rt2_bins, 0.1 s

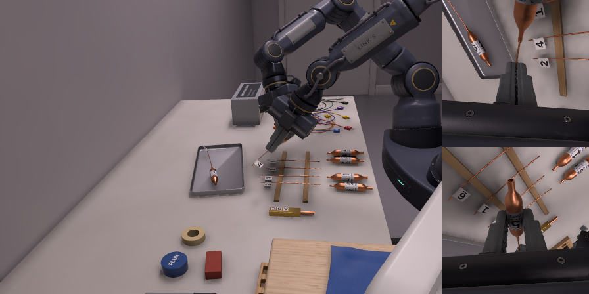R 482 32 103, -15 51 -85, -73 52 44, 18. L 527 111 101, 55 -11 -83, -72 45 -53, 1. Camera 577 1041 517, 8 -91 -40, -99 -5 -9

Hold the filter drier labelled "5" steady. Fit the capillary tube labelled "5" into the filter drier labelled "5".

0 128 128 128 128 128 128 255 128 128 128 128 128 128 200
